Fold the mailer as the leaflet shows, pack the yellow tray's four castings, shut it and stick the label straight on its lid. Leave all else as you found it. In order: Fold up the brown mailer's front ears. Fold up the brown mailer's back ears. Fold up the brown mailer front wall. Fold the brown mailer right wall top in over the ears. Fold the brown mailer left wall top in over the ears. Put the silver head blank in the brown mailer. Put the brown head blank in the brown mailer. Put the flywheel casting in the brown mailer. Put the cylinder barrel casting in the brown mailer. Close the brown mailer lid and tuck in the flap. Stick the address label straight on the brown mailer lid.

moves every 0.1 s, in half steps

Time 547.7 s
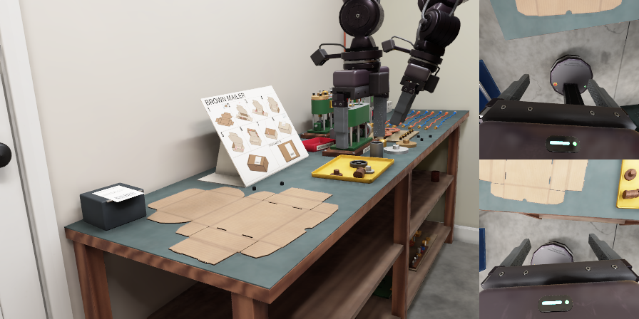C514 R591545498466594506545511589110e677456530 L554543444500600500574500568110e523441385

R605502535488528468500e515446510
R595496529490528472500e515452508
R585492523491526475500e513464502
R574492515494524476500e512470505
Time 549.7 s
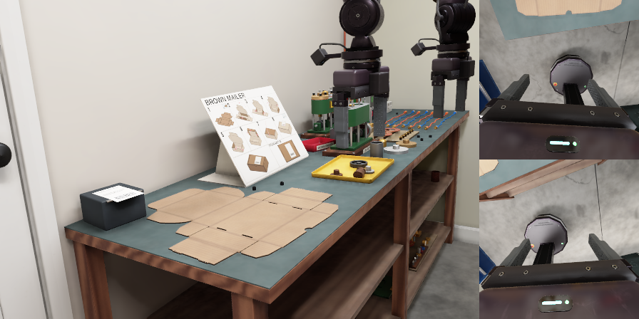C514 R623543507500600499574500568110e684440532 L554543444500600500574500568110e523441385

L499500498 B516509507
B525514511
B532517514
B538520516
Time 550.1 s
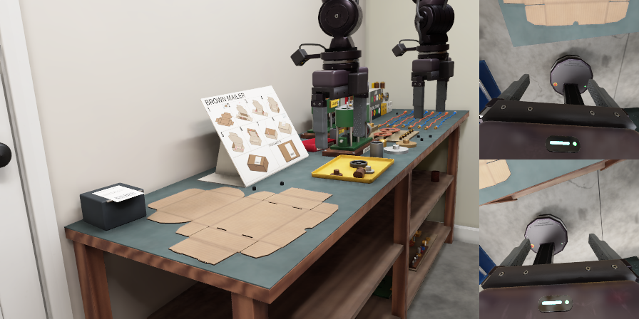C514 R609543510500600499571501570110e668440537 L542543445500600500571500570110e513441385

R498498496 L499500498500500500500 B541523518
B543524518
B543524518
B542523518
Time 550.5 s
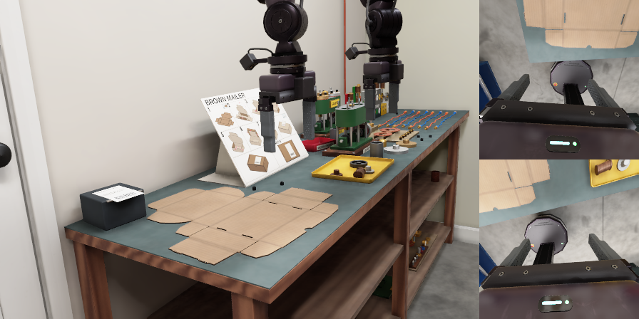C514 R582543514500600499567500574110e641440544 L519543446500600500567500574110e494441384

L503498496 B539521517
B534518515
B528515512
B521511509
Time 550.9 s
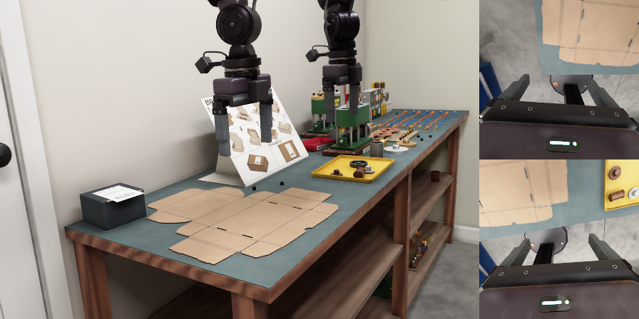C514 R559543516500600499564500577110e618440549 L500543445500600500564500577110e478441382

B512507506
hold
hold
hold
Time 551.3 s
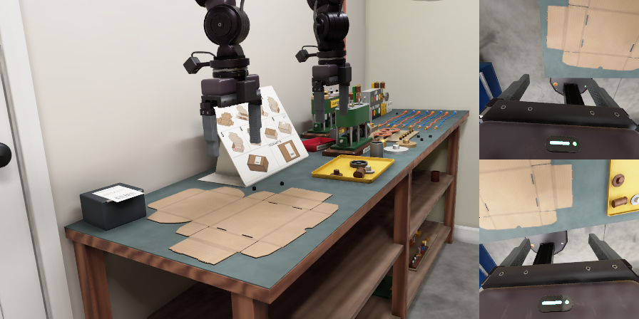C514 R556543516500600500563500578110e613440550 L497543444500600500563500578110e475441381

hold
hold
hold
hold
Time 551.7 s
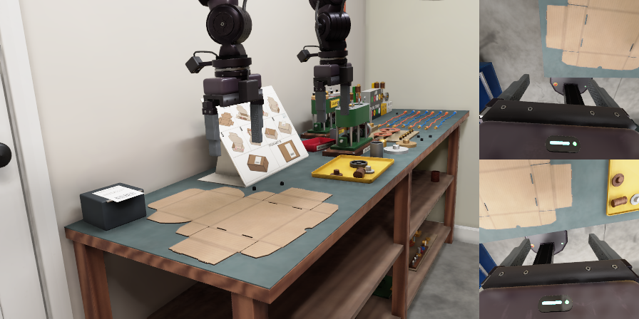C514 R556543516500600499563500578110e613440550 L497543444500600500563500578110e475441382

hold
hold
hold
R502500499 L502500499
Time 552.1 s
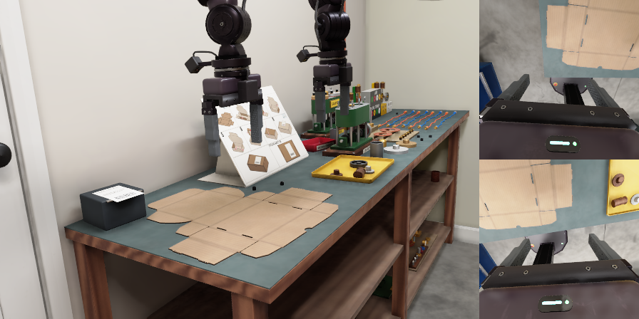C514 R556543516500600499563500578110e613440550 L497543444500600500563500578110e475441382

R500506500e496508500 L500506500e500508504
R500516500e497518499 L502516499e500520504
R501526497e497530499 L502528499e499530503
R501538497e497538499 L501538497e499538503
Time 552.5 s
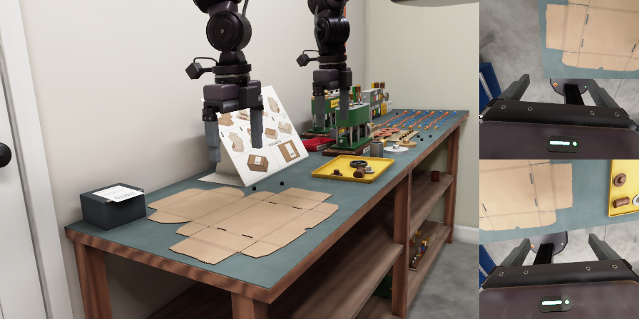C514 R556547516500600499563500578110e612444550 L497547444500600500563500578110e475445382

R504548498e496544500 L501546497e500544504
R502550499e496546500 L502550499e500546504
R502542499e497542499 L502542499e498540505
R502536499e497538499 L502534499e499538503
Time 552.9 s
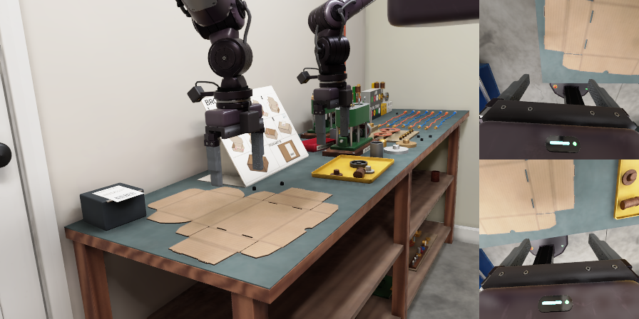C514 R556558516500600499563500578110e612454550 L497558444500600500563500578110e475454382

R504538498e497542499 L504538498e499544503
R503540496e497544499 L504542498e499544503
R501540497e497544499 L502540499e499542503
R502540499e497542499 L500540500e499542503
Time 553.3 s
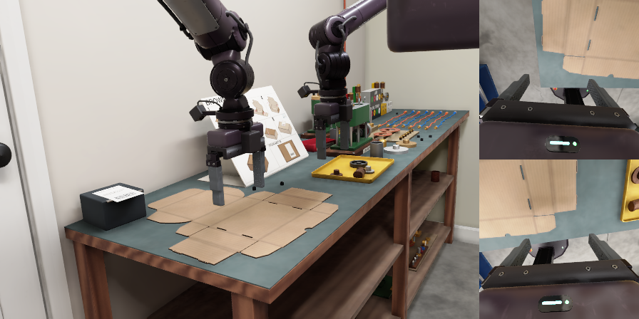C514 R556567516500600499563500578110e612463550 L497567444500600500563500578110e475464382

R502540499e497540499 L502540499e499542503
R502536499e497538499 L502536499e499538503
R502534499e497538499 L501534497e499536503
R502538499e497540499 L501538497e499540503
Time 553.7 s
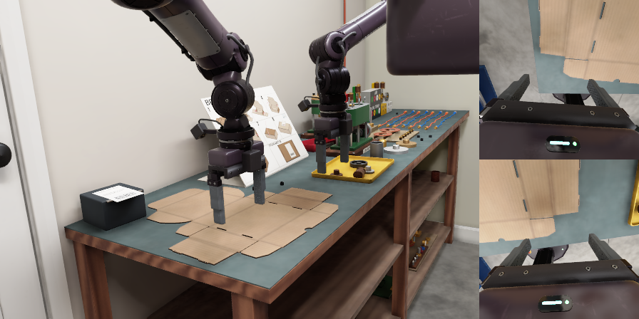C514 R556576516500600499563500578110e612472550 L497576444500600500563500578110e475473382

R502542499e497544499 L502542499e499544503
R502542499e497544499 L502542499e499544503
R502540499e497542499 L502540499e499544503
R501534497e498540501 L502534499e500540500
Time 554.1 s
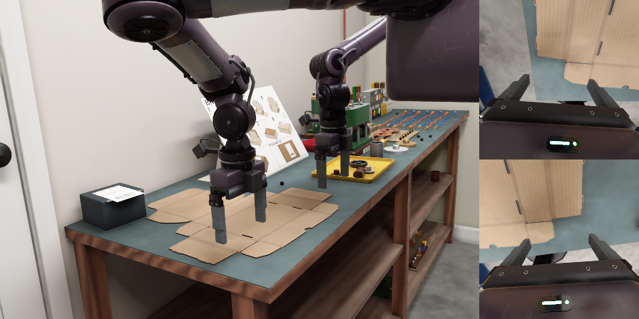C514 R556585516500600499563500578110e612482550 L497585444500600500563500578110e475482382

R502524499e500534500 L502524499e500532500
R502514499 L502512499e499520498
R502504499 Le499504503
hold
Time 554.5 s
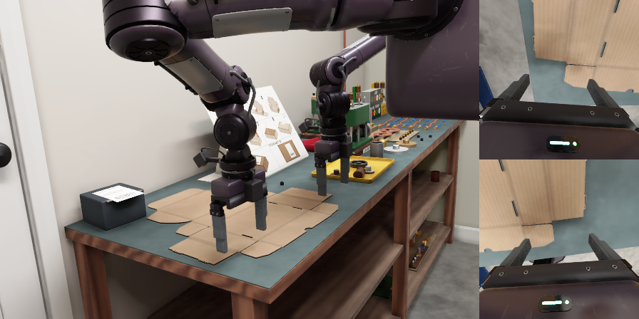C514 R556589516500600499563500578110e613486550 L497589444500600500563500578110e475487382

hold
hold
hold
R502504499500500500460 L502504499500500500460
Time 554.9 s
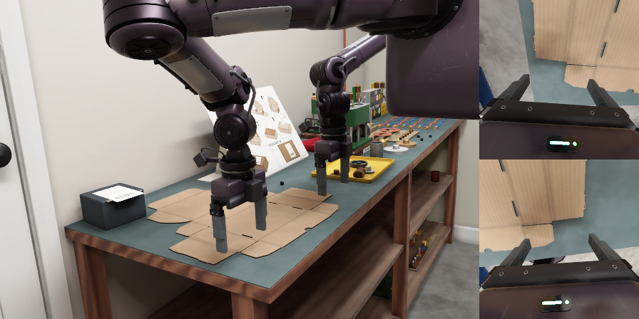C514 R556589516500600499563500578110e613486550 L497589444500600500563500578110e475486382

R500508500500500500460 L502508499500500500460
R500510500500500500460 L501510497500500500460
R502510499 L499510498
R502508499500500500460 L500510500
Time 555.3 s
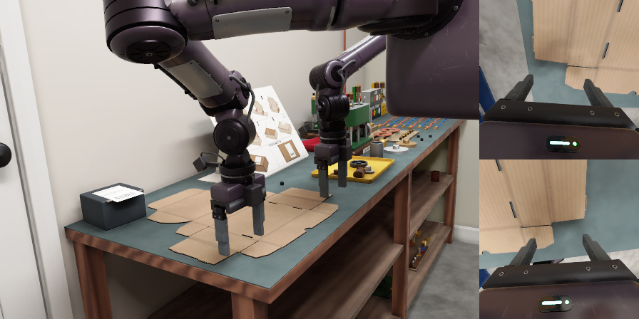C514 R556591516500600499563500578080e612487550 L497591444500600500563500578089e475488382

R500508500500500500460 L502510499500500500460
R500510500501500502460 L501510497500500500460
R500510500501500502460 L499508498500500500460
R503508501500500500460 L500508500501500502460
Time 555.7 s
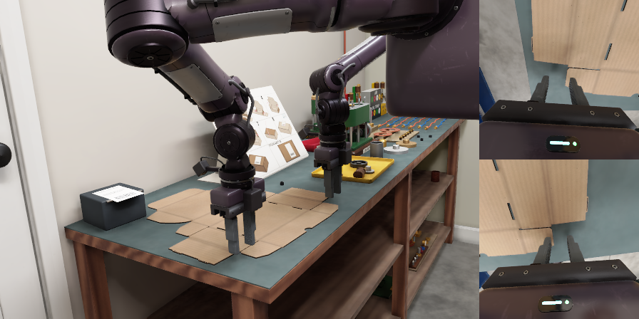C514 R555594517500600500563501578022e612488550 L497593444500600500563500578031e475489383

R503508501502500499471 L502510499501500502462
R500508500 L502510499500500500500
R500510500 L500510500
R500516500 L500516500
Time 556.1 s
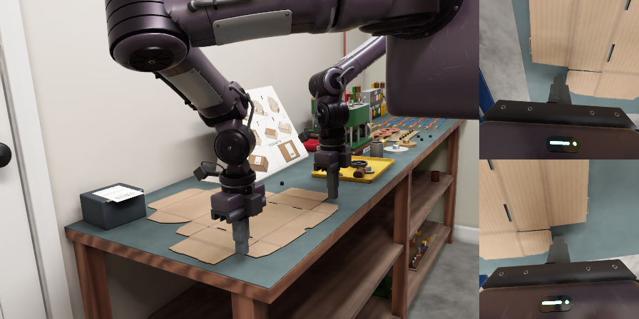C514 R555596517500600500563500578000e611490549 L496596444500600500563500578000e475490383

R502522499 L502522499
R501520497 L502518499
R502514499 L502512499
R502508499 L502508499
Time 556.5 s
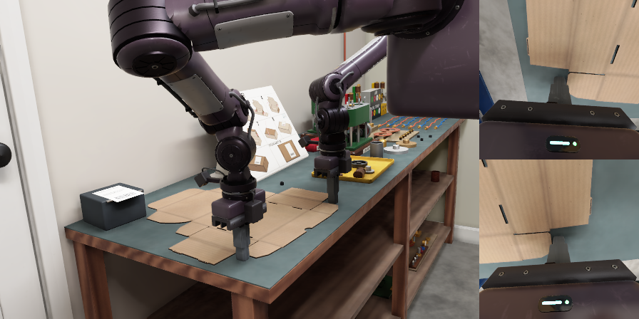C514 R555599517500600500563500578000e610491549 L497599444500600500563500578000e475492384

hold
hold
R496506493 L505506506
R491504487 L510504511
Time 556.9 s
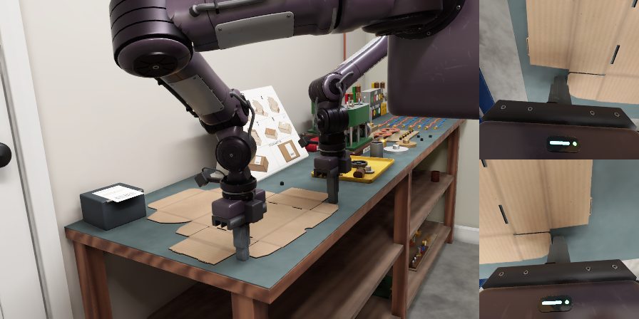C514 R555599517501600501563499578000e609492549 L497599445499600499563501578000e475492385

L511504512
R494502492 L508500507
R494496492e493494499 L508494507
R496486493 L504486503
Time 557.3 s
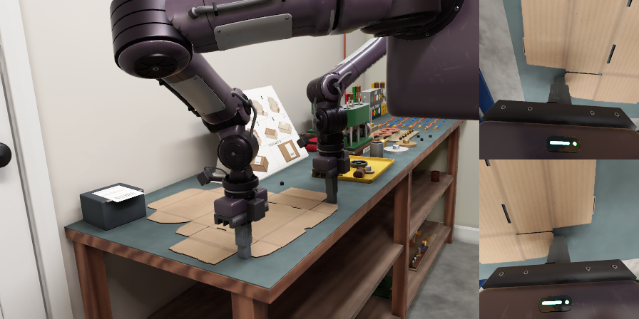C514 R554598516501600501563499578000e608491549 L497599446500600499563501578000e475492386

R495474491 L506476503
R495468487 L510468506
R491464482 L514462513e498482510
R484462479 L517462520e499480519
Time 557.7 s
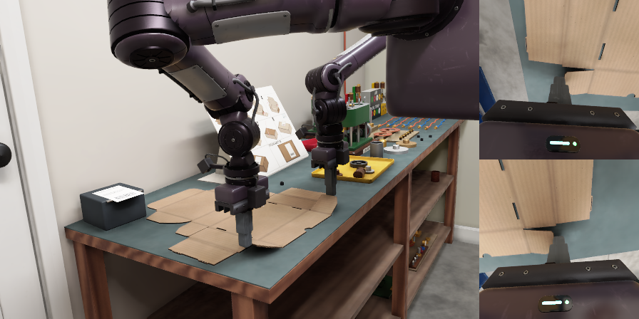C514 R553592514501600501563498578000e608488549 L499592447499600499563501578000e475489386

R478466471 L524468528
R472474465496500505500 L529474534
R466484457490500507500 L536482542510500493500
R461494453484500513500 L539494547516500487500
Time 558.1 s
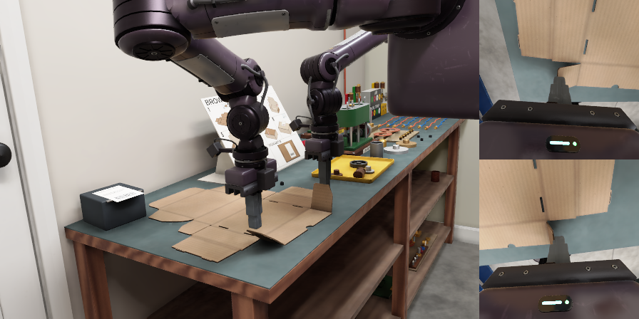C514 R548586507498600497563503578000e604487548 L505586454502600503563497578000e475487391

R467500459478500518500 L532500540520500483500
R471498459474500523500e538508507 L533498537527500479500
R473504458472500524500e536518504 L535504536531500477500
R472514460472500524500e535528502 L534514534529500478500
